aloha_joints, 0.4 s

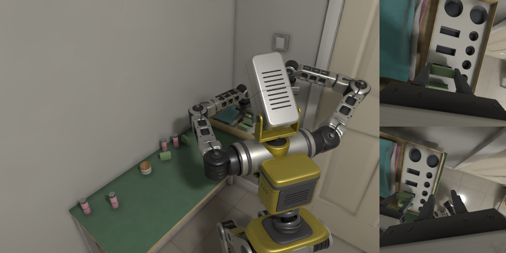R joints 128 58 -105 108 -76 98 -105, 420 -280 182, 16 -8 -98, -46 -89 -1, 40. L joints 96 0 -89 71 90 -73 15, 496 -126 78, 18 -29 -94, -84 -55 0, 53. Torso joints 232. Base. Camera -637 465 886, 81 -18 -56, -26 -96 -6
[1.675, -0.008, -1.553, 1.232, 1.578, -1.280, 0.262, 0.49, 2.232, 1.019, -1.839, 1.888, -1.325, 1.704, -1.832, 0.36, 0.232, 0.000, 0.000, 0.000]

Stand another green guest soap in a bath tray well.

[1.661, -0.011, -1.558, 1.230, 1.569, -1.270, 0.256, 0.44, 2.232, 1.019, -1.839, 1.888, -1.325, 1.704, -1.832, 0.36, 0.232, 0.000, 0.000, 0.000]
